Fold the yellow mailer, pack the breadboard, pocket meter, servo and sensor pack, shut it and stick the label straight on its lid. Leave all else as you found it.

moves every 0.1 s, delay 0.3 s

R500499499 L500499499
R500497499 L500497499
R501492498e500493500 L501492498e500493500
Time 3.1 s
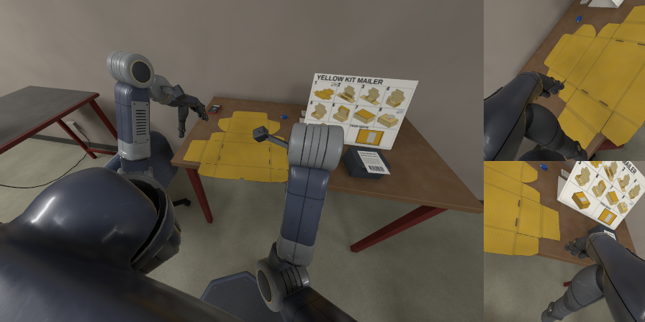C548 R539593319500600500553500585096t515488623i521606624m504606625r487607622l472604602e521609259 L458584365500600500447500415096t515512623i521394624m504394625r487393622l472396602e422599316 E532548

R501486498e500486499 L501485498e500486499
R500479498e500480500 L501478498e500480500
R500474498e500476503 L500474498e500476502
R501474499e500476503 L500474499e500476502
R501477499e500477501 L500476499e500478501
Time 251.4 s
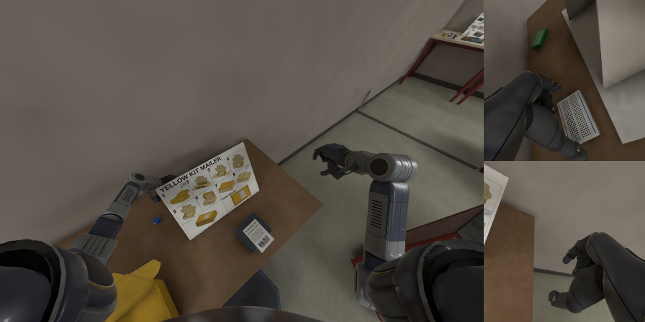C552 R572621338495598519475480595031t515515624i515579625m506543574r490540566l479539560e583627247 L414696349500600500428500431070t515511623i515396624m506456575r490460566l478461560e405616263 E500552

Lt500492501i500504501
Li500505501
Li500505501
Li500501499
Li500499499
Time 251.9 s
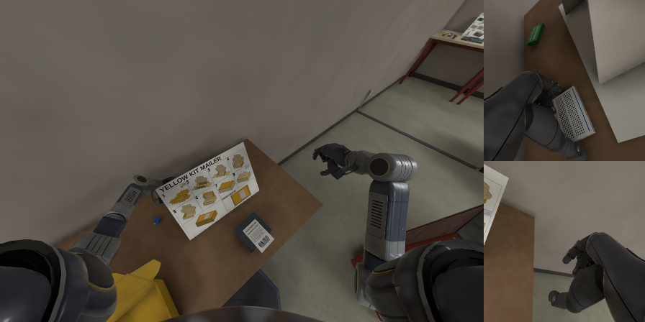C552 R572621338495598519475480595031t515515624i515579625m506543574r490540566l479539560e583627247 L414699349500600500428500431067t515509624i515397625m506456575r490460566l478461560e406617264 E500552

hold
Lt500495500i500501498
Lt500494500i500504498
Lt500494500i500498499
Lt500487501i500507502m500500498r500500499l501500499
Lt501473500i501524503m500500497r500500497l501500497
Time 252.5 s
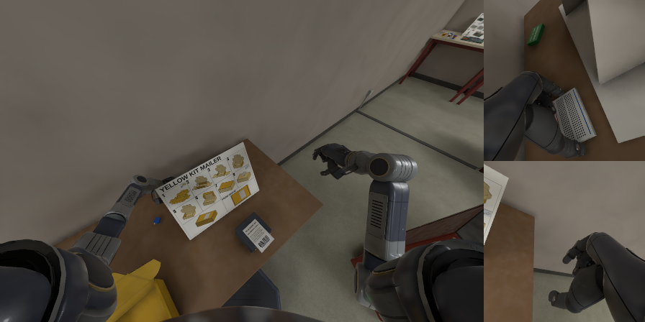C552 R572621338495598519475480595031t515515624i515579625m506543574r490540566l479539560e583627247 L414699349500600500428500431057t515503624i515405627m506456575r490460566l478461560e406617264 E500552

Lt502462497i502542499m500500497
Lt502463496m500500497r500500497l501500497
L500495499t502461495i502542496m501500497r500500497
L499489499i503541496m501500497l500500498
L489476501501499499500t502460494m500500497r500500497l500500498e488493495
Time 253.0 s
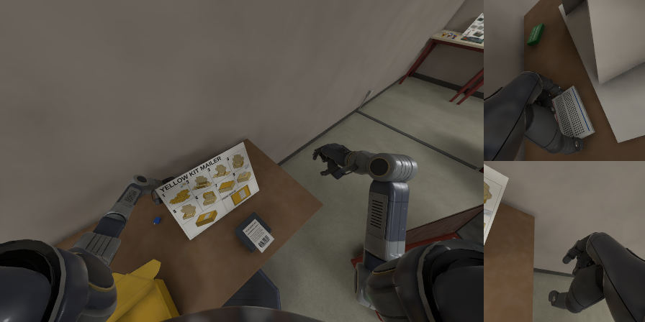C552 R572621338495598519475480595031t515515624i515579625m506543574r490540566l479539560e583627247 L414699349500600500428500431051t515497625i515405627m506456572r490460563l479461557e406617264 E500552

L480463502502499498500e483489493
L479456499502500498500t502459494i503539496m500500497r500499497l500499498e482489490
L484453496502500498500
L487452494m500500497l500499498
L489452492501499499500
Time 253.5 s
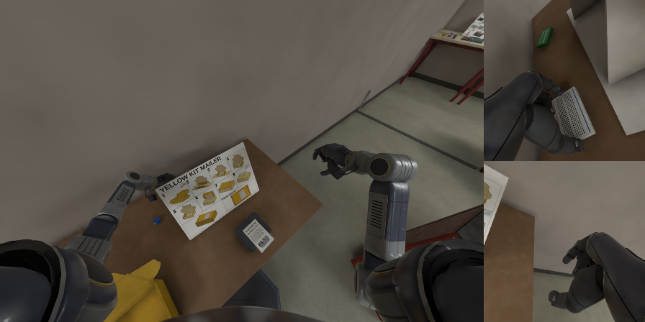C552 R572621338495598519475480595031t515515624i515579625m506543574r490540566l479539560e583627247 L410690349501600501428501430052t515498625i515407627m506456567r490460559l479461554e401614261 E500552

L491452492502499498500i502540496m500499498r500499499l500499499e486489487
L492452491
L492452491501500498500
L493452490501499498500r500498499l500499500
L495452490502499498500e488487491
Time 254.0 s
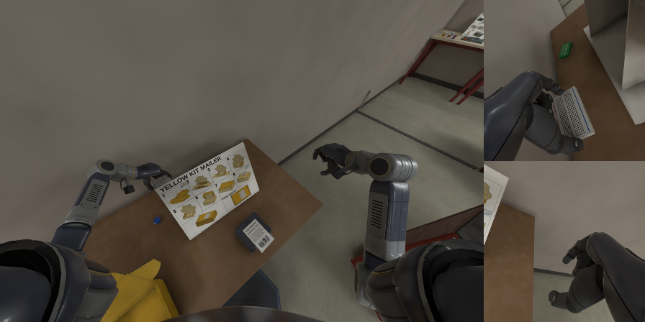C552 R572621338495598519475480595031t515515624i515579625m506543574r490540566l479539560e584627247 L403664347503600505429506430052t515498625i516407626m506456563r490459557l478459551e393610253 E500552

L497452490502500498500
L498451489501500498500
L498451489501500498500
L498453489501500498500e489484496
L498458490501499498500e489483496
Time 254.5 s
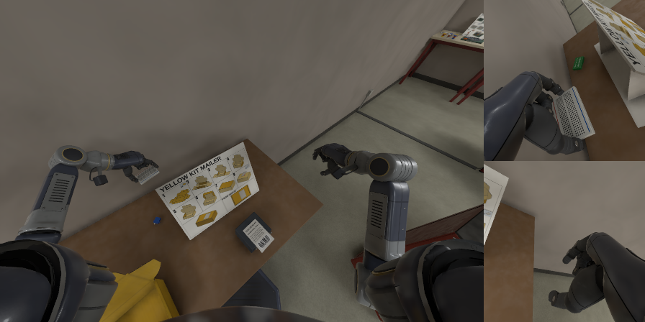C552 R572621338495598519475480595031t515515624i515579625m506543574r490540566l479539560e584627247 L400638342506599508430510429052t515498625i516407626m506455563r490457556l478458551e387603247 E500552

L499474493
hold
L500499499
hold
Lt504460494
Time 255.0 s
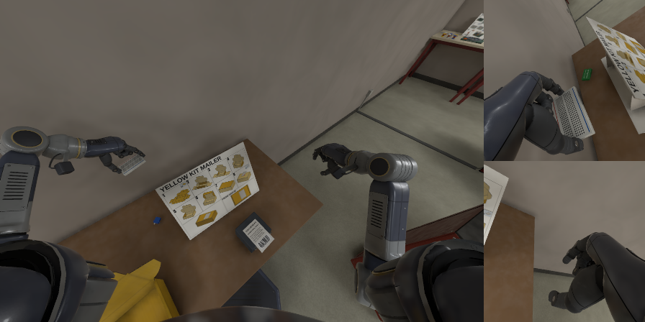C552 R572621338495598519475480595031t515515624i515579625m506543574r490540566l479539560e584627247 L398616338509599510431514429052t515498625i516407626m506455563r490457556l478458551e382596245 E500552

hold
B499502503
B496509513
B490518527
B485527541
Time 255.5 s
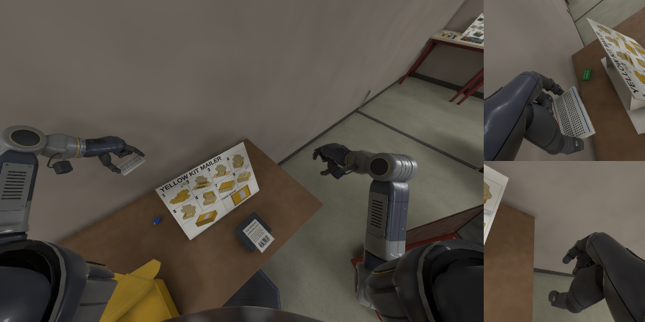C552 R572621338495598519475480595031t515515624i515579625m506543574r490540566l479539560e584627247 L398616338509599510431514429052t516498625i516407626m506455563r490457556l478458551e382596245 E500552

L493500496501500499500 B481535553
B477541562
L498500498 B474545568
B473547572
B473547573
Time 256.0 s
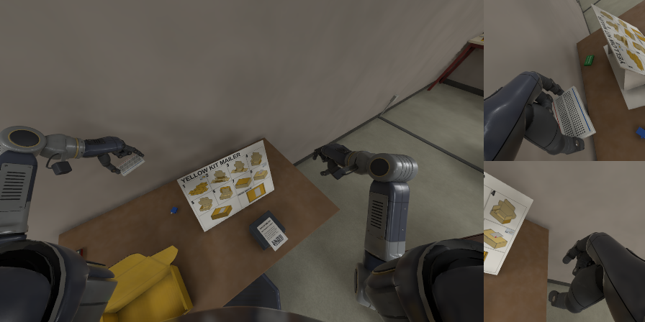C552 R571621338494598519475480595031t515515624i515579625m506543574r490540566l479539560e582627246 L397615337509599510431513429052t516498625i516407626m506455563r490457556l478458551e380596244 E500552

B474545571
B476542565
B479537557
B483530546
R504501500 B488522534
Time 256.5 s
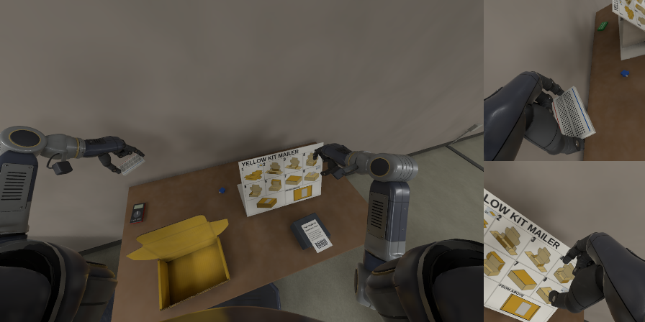C552 R573620338495598519475480595031t515515624i515579625m506543574r490540566l479539560e584627247 L399616337510599510431514429052t516498625i516407626m506455563r490457556l478458551e383596245 E500552

B493513519
hold
hold
Lt501460494
hold
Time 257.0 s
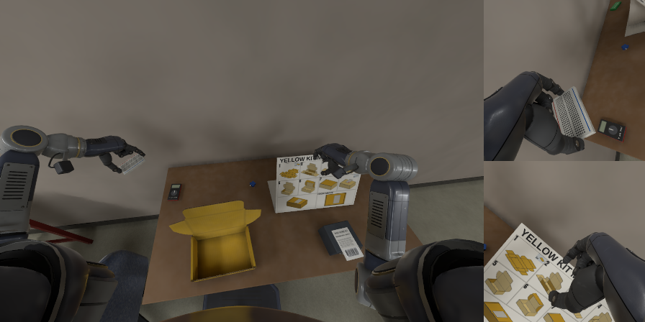C552 R574620339495598519475480595031t515515624i515579625m506543574r490540566l479539560e586627248 L400616338510599510431515429052t516498625i516407626m506455563r490457556l478458551e384596246 E500552

hold
hold
hold
hold
hold
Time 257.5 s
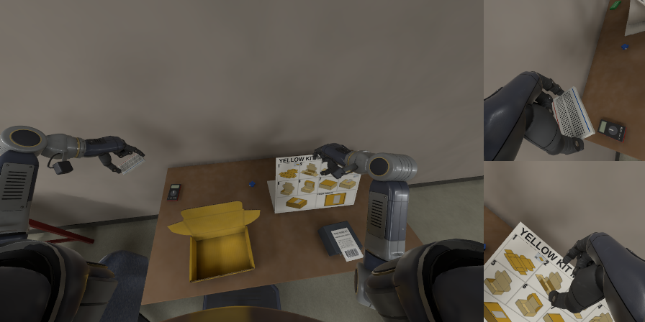C552 R572621338495598519475480595031t515515624i515579625m506543574r490540566l479539560e583627247 L398616338509599510431514429052t515498624i516407626m506455563r490457556l478458551e382596245 E500552

hold
L499517486498499502500
L497536472497499503500
L497543467497499503500e515522471
L498541467496499504500e515518472
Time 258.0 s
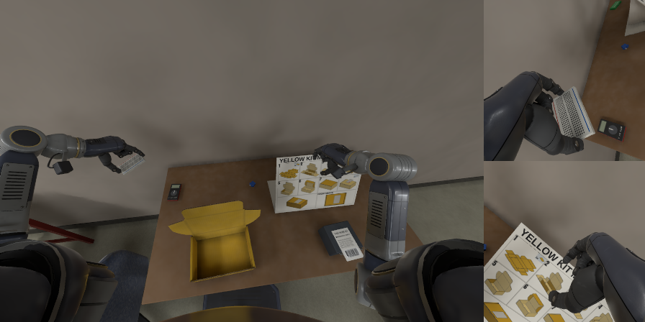C552 R572621338495598519475480595031t515515624i515579625m506543574r490540566l479539560e583627247 L398616338510599510431514429052t515498624i516407626m506455563r490457556l478458551e382596245 E500552

L500540467495499504500e518518473
L502538467496499503500e520518474
L504529472497499503500e518514477
L505519478
L504514481
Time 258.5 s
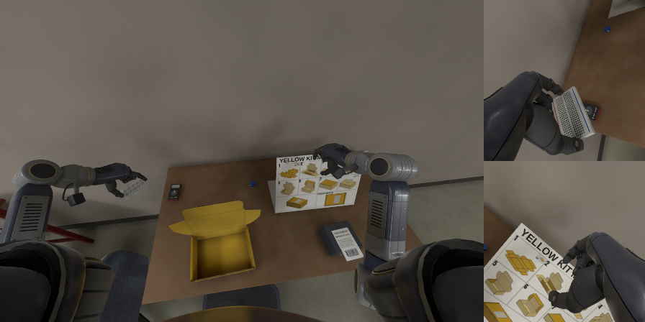C552 R572621338495598519475480595031t515515624i515579625m506543574r490540566l479539560e584627247 L397637322503600503432505426052t515498624i516407626m506455563r490457556l478458551e391607231 E500552

L504513483499501501500e533528501
L507514479e560547518
L511516473e576548525
R501500499 L513517468499501500500e575535526
R485500499500497498500 L516519462e573523526
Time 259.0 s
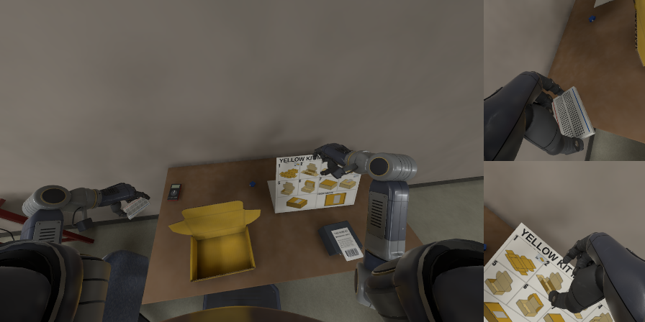C552 R572621338495598519475480595031t515515624i515579625m506543574r490540566l479539560e584627247 L398649310500600501433500426052t515498624i516407626m506455563r490457556l478458551e403617223 E500552

R463500499501494495500 L519521457e571513525
R458500499501494494500 L518518462498501500500t503460495i502541496
R469500500501495496500 L512512472
R477500500501496497500 L508508480499501500500
R480500499501497497500 L508508482
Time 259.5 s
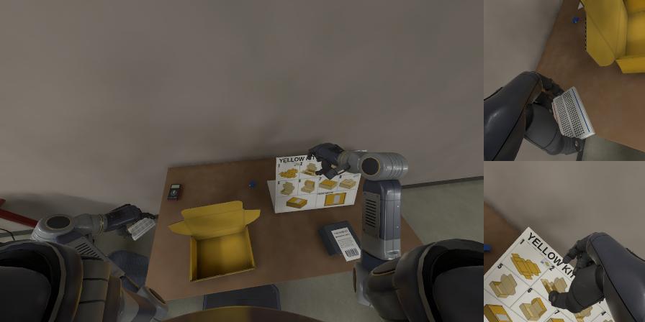C552 R565621339497598519470481593031t515515624i515579625m506543574r490540566l479539560e582627248 L405659292499600501432501427052t515498624i516407626m506455563r490457556l478458551e443634236 E500552

R481500499500497497500 L509508482499501499500e515498501
R474501500500496497500 L513510478499502499500e518497496
R460501500501493495500 L521514469e530494495
R451504501501492493500t500503500i500498500 L530516467500504500500e540490495
R450512504501491491500t501510499i501492500m500500499r500500499l500500499 L541514475500509500500
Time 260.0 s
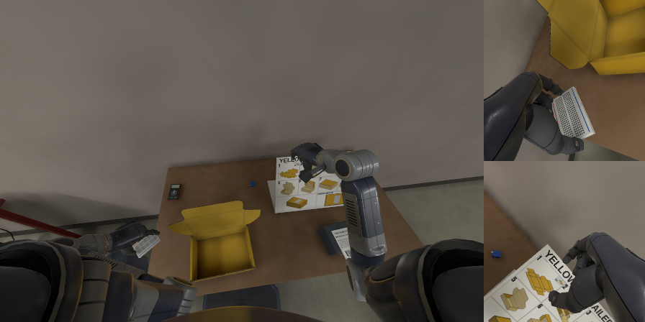C552 R551621339503598520462482591031t515515624i515579625m506543574r490540566l479539560e581627252 L411664280500600500431500428052t515498625i515407626m506455563r490457556l478458551e458633240 E500552

R456522509501490491500t500503500i500498500m500500501r501500500l500501500 L548510488499513500500
R466533513502490492500t500498500m500500501l500501500e495498511 L551505500499515500500
R476541516502490492500r500500501l500500501 L552502508500515500500
R484545517501491492500 L553500510500515500500e531479481
R488547517501491493500 L553500510500515500500e526478480
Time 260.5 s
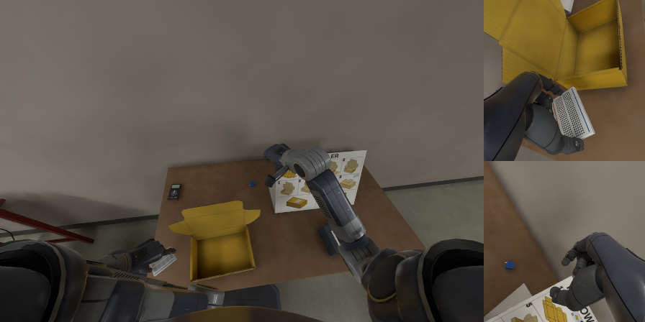C552 R528627342513597522446488584023t516521624i516574625m506543574r490540565l479539559e580625264 L430672268500600500422500437052t515498625i515407626m506455563r490457556l478458551e478627237 E500552

R489547517502491493500 L552501510500515500500e520479477
R490548517502492493500 L548508509500515499500e512484478
R491548518501492494500 L540520507500514499500e503492484
R492549518501494496500 L528533505501512499500e496501491
R495549517501497498500 L514544502501509499500e490509499
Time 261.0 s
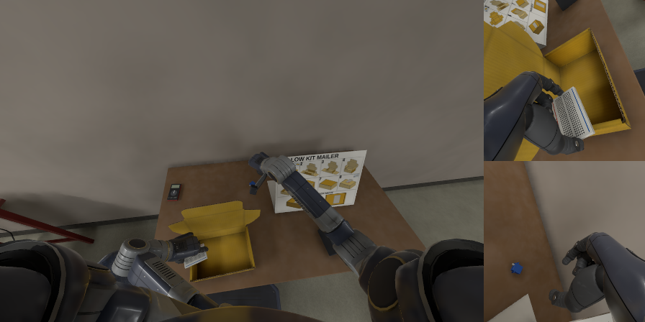C552 R518651352523593527431496573028t515517624i515577625m506543575r490540566l478539560e578624267 L458673273499600500407499462052t515498625i515407626m506455563r490457556l478458551e494615225 E500552

R498547516 L503544500501506500500e487512504
R500543515 L499531499500503500500e490509504
R501533510 L499519499e494505503
R501516504 L500513499e496503503
L500510499501500500500e497502502
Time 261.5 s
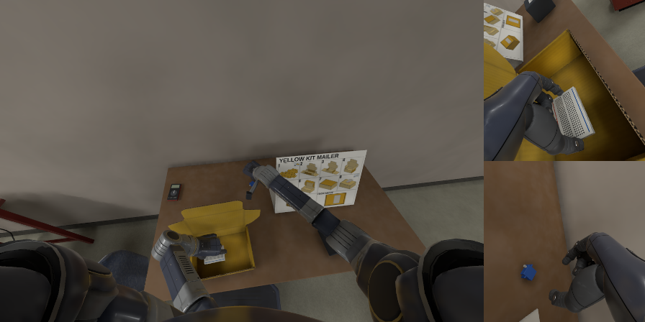C552 R515677361528591530425501566028t515517624i515577625m506543575r490540566l478539560e574623273 L471691275500600500402500481052t515498625i515407626m506455563r490457556l478458551e491616221 E500552

hold
L499501499
hold
hold
hold
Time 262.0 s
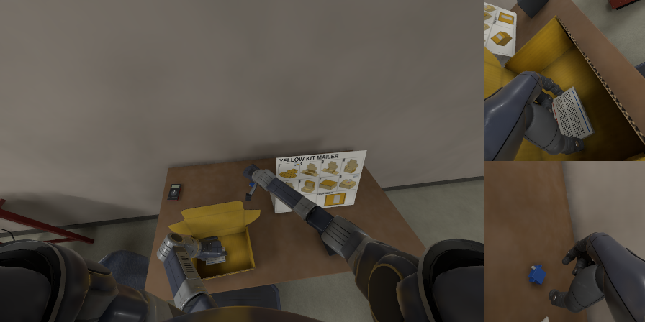C552 R515686364527591531425500566028t515517624i515577625m506543575r490540566l478539560e572623275 L471698276500600500402500483052t515498625i515407626m506455563r490457556l478458551e489618222 E500552

hold
R500499500
hold
R499499500
hold
Lt502460494i503540496
R500501500 Lt501468497i502533499
R501514501 Lt500488500i500512501
R501529501 Lt500501500i500499500
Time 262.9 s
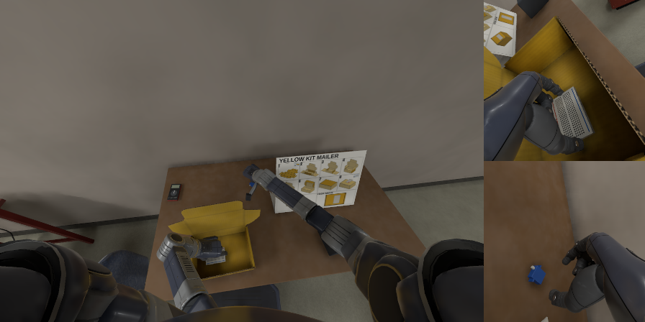C552 R515686365527591530425500566028t515517624i515577625m506543575r490540566l478539560e572622276 L471698276500600500402500483052t515498625i515407626m506455563r490457556l478458551e489618222 E500552

R501531500 Lt500502500i500498500
R500523500t500504500i500497500 L500498499t500502500i500497500
R500512499t500506500i500490500 L500480499t500503500i500497500
R500504499t500508500i500489500 L500459499500499500500t500505500i500497499m500501502r500501502l500501501e511491494
Rt500511500i500489500 L497449498500498500500m500501505r500502504l501502503e512490496
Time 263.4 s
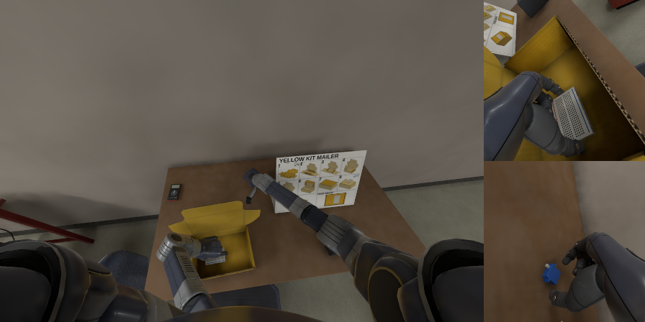C552 R516697365527591530425500566028t515517624i515577625m506543575r490540566l478539560e569623277 L471698276500600500402500482057t515501624i515404626m506455563r490457556l478458551e489618222 E500552

Rt501511500i501490500 L492450497499496500500t500500501m500501511r500503510l501503508e508493499
Rt501509500i501495500 L482464496499491500500t500494501i500498500e506497504
Rt501500500i500498500 L473480494500485500500t500485501i500506501m500500503r500500503l500500503e505500512
Rt502512496i502486495m500500498r500501498l501500498 L465490493500482500500t500499500i500499499m500500502r500500501l500500501e502504517
Rt503525490i505473489m500500497r500500497l501500497 L461495492500481500500t500502499i500499499e496509521
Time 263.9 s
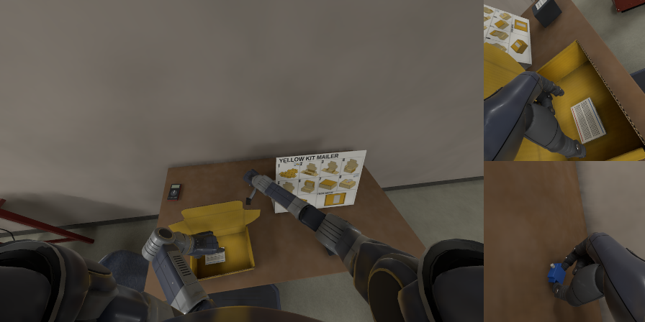C552 R515699366527591531425500566010t514528625i515565626m506543575r490540566l478539560e567623278 L468677275500600500403500478060t515505625i515405627m506457571r490460563l479461557e493614221 E500552

R501498498t505536484i507465482m500500497r500500497 L459497491500481500500i500498498e491512522
R501492497m500500497r500500497l501500497 L459497490500482500500t500496500i500503501m500500499e487514521
R500476493499502502500t504533486i506467484m500500497r500500497 L459497490500482500500t500499500i500500499m499500500e483514520
R500461488497504503500t503525490i505474489m500500497r500500497l501500498 L460498490500481500500t500495500i500506500m500500499e481515518
R500453487497505503500t502518494i502481493m500500497r500500497l500500498 L461498492500481500500t500484500i500517500m500500498r500499498l500499498e478515509
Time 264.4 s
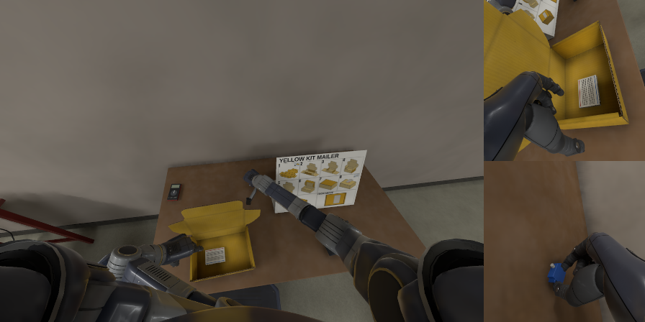C552 R516698365527591530425500566008t515530624i515562625m506544572r490540563l479539557e568623277 L449672271500600500416500446054t515500625i515405626m506457575r490460566l479461559e493617229 E500552

R501451488497505503500t503521493i504478492m500500497l500500498 L462498496499482500500t500500499i500501500m500500501r499500500l500500501e476514504
R501451490496505503500t504526491i505475490m500500497r500501497l500500498 L464497501499482501500m500500501
R501451492496506503500t504529488i506471487m500500497l500501498 L467498506500481501500
R502451493496506504500t504533486i506468485m500500497e507494508 L472498510500482500500t500503500r500500501e486506499
R503451493496505504500t505536484i507465482m500501498r499501499l500501499e508492511 L478498512500482500500e491504497
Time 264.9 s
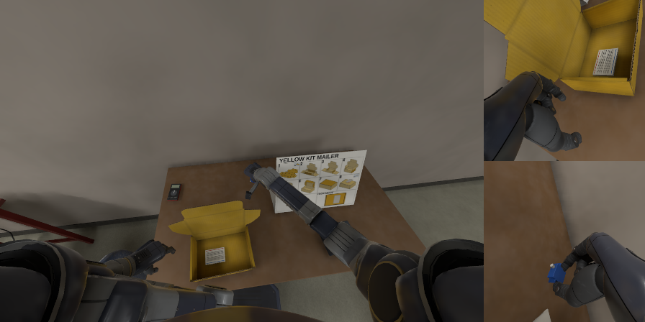C552 R516677360524594525430499572008t514530624i515562625m506544567r490540559l479539554e573624271 L427671268500600500439500421042t515492625i515414626m506457574r490460565l478461559e482625237 E500552

R505450493497505503500m500501498l500501499e507491513 L482499514501482501500
R507451493497505503500t505535484r500501499 L483499516501481501500
R508452494496505503500t505534485i506467483r500502499l500501499 L484498519500481501500
R507456494496505503500 L485498522500482501500
R504471496t505532486i506468484 L486499524500482500500
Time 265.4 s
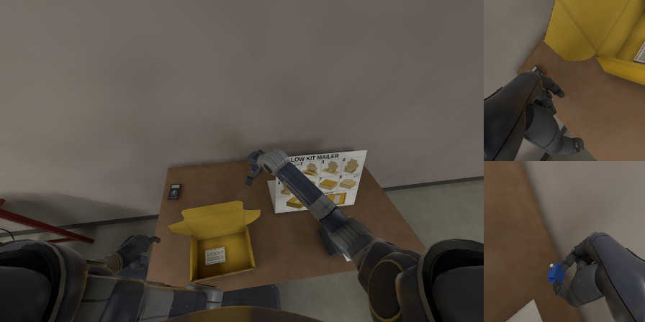C552 R517650356520597517438499578008t514530624i516562625m507545563r490541557l478541552e577621274 L414670275500600500470500405049t515497624i515409626m506457574r490460566l478461560e476628238 E500552

Ri506469485 L486499525501482500500
Rt504529488i505471487 L486499525501481501500
Rt503521493i504478492r500501499 L486499524500481501500
R500499498t502514496i502486495m500501499 L487499524500482501500
Rt502513496 L488499525501482501500
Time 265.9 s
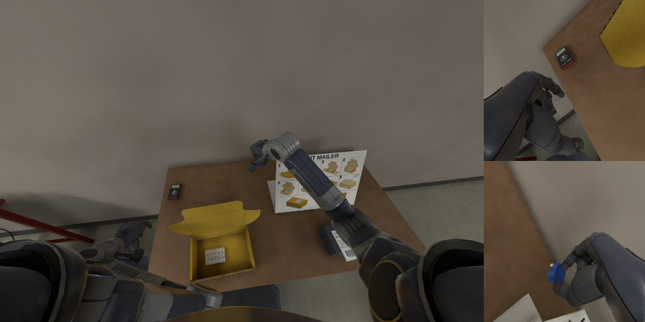C552 R519636354517598512442500582008t515530624i515562625m507545562r490543556l478542551e579617279 L406670288500600500505500400049t515497624i515409626m506457574r490460566l478461560e474629237 E500552

L489500525501481500500
Rt502516496i503484495m500500501 L490501524500481500500e492503501
Rt502517495i503483495 L492502525500482501500
L494502525501481501500
Ri502483494 L497503526501481500500
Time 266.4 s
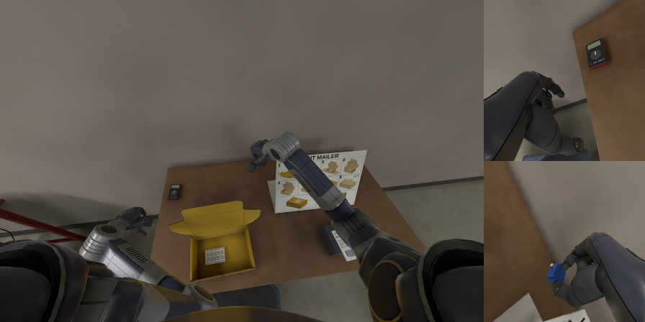C552 R519636354517598512442500582010t515529624i515562625m507546562r490544555l478542551e579617280 L399670302500600500539500408049t515497624i515409626m506457574r490460566l478461560e471630236 E500552

L498504526501481500500t500502500i500498500
L500505527501481500500
L502507527500481500500
L504508527500481500500
L506508527501481500500
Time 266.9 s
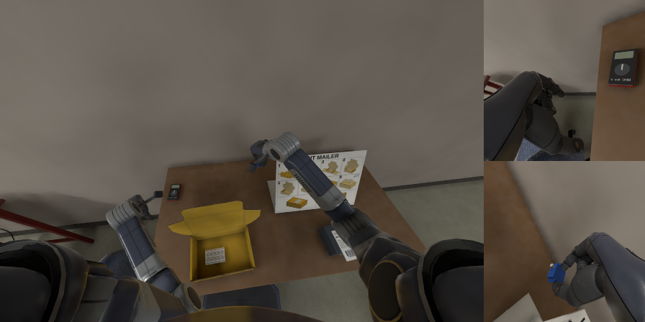C552 R519636354517598512442500582010t515529624i515562625m507546562r490544555l478542551e579617279 L397672316500600500568500427051t515498624i515408626m506457574r490460566l478461560e462632236 E500552

L507508527501481500500
L507509527501481500500
L507509528501481500500
L508508528500481499500
L509508525500481499500
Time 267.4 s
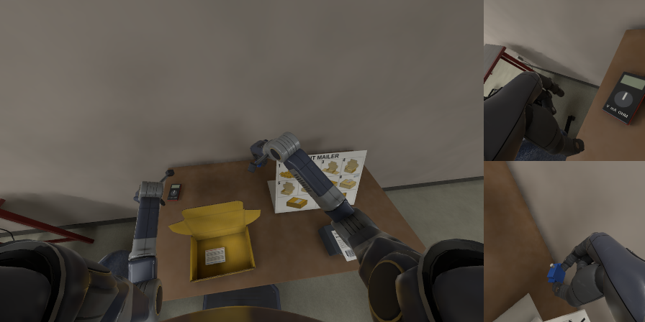C552 R519636354517598512442500582010t515529624i515562625m507546562r490544555l478542551e579617279 L399677332499600499589500455052t515499624i515407626m506457574r490460566l478461560e437633240 E500552

L510510522501481500500
L512516515501482500500
L514520508501483500500
L510514503500488500500
hold
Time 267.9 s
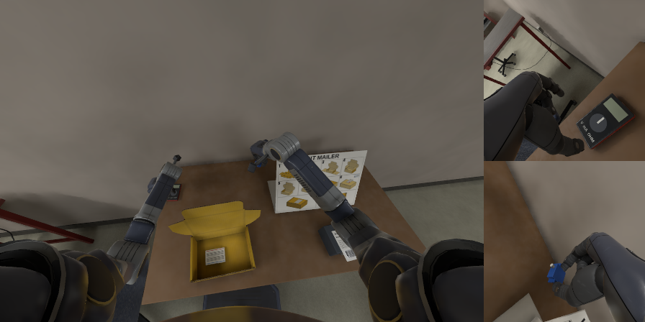C552 R519636354517598512442500582010t515529624i515562625m507546562r490544555l478542551e579617279 L404683345499600500599501489052t515499624i515407626m506457574r490460566l478461560e422626261 E500552

hold
hold
hold
L502513509501501499500
L504525517
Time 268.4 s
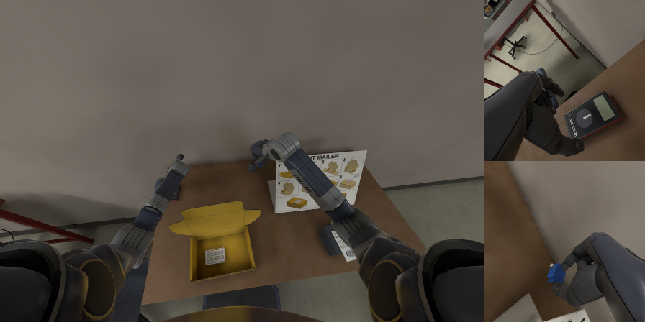C552 R519636353517598512442500582010t515529624i515562625m507546562r490544555l478542551e579617279 L407688347499600500600501503052t515499624i515407626m506457574r490460566l478461560e424624270 E500552

L503525513
L501520505
L501511500
R500499498
L500500497
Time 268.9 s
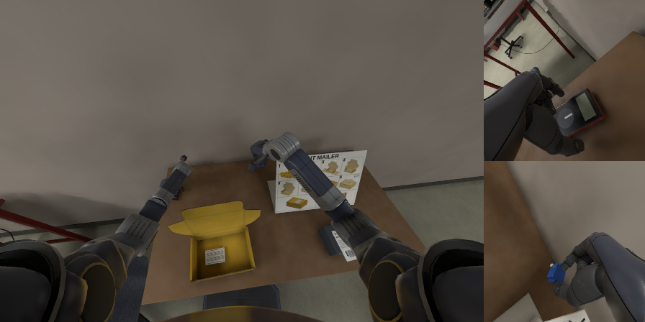C552 R519636353517598512442500582010t515529624i515562625m507546562r490544555l478542551e579617279 L408697352500600500600500502052t515499624i515407626m506457574r490460566l478461560e426621277 E500552

Lt500495500i500503500
Li500510500
Lt500495500
Lt500495500i500505500
Lt500491500i500508500
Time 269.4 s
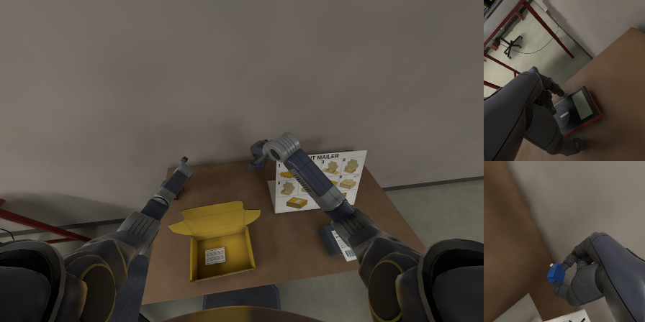C552 R519636354517598512442500582010t515529624i515562625m507546562r490544555l478542551e579617279 L408699352500600501600500502050t515497624i515407626m506457574r490460566l478461560e427621278 E500552

L501501499t500494500i500506500l501500499
Rt501517495 Lt501481498i502522498m500500498r500500497l501499498
Lt502467493i503535493m500500497l501500497
Lt503464490i504538490m500500497r500500497l501500497
Lt503463489i504539488m500500497r500500497
